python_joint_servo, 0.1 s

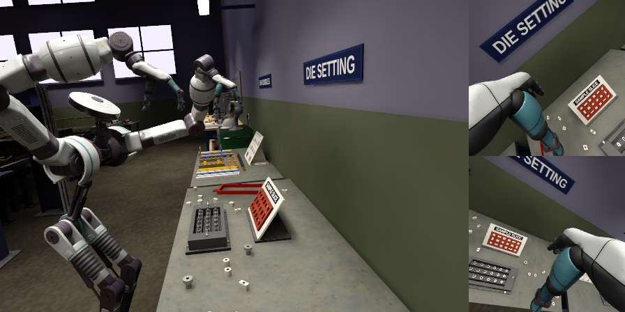R joints 23 131 35 102 117 -71 34, 617 -323 1461, 0 1 -100, 100 0 0, 119, tips 21 -14 152, 30 130 154, 6 130 155. L joints 125 28 -45 86 60 -115 41, 777 150 1423, 0 0 -100, -100 0 0, 85, tips 22 14 152, 22 -129 153, 9 -54 93. Torso joints 431. Base. Camera 1060 -1370 1497, -17 96 -22, 98 16 -8
right.servo_j([0.401, 2.288, 0.618, 1.783, 2.049, -1.242, 0.599])
right.gripper.move(0.119)
right.move_thumb(0.021, -0.014, 0.152)
right.move_index(0.030, 0.130, 0.154)
right.move_middle(0.006, 0.130, 0.155)
left.servo_j([2.185, 0.494, -0.790, 1.510, 1.040, -2.001, 0.716])
left.gripper.move(0.085)
left.move_thumb(0.022, 0.014, 0.152)
left.move_index(0.022, -0.129, 0.153)
left.move_middle(0.009, -0.054, 0.093)
torso.move(0.431)
base.move(0.000, 0.000, 0.000)

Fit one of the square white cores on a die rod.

right.servo_j([0.425, 2.264, 0.590, 1.780, 2.057, -1.233, 0.590])
left.servo_j([2.183, 0.494, -0.791, 1.511, 1.040, -2.001, 0.716])
left.move_thumb(0.021, 0.014, 0.152)
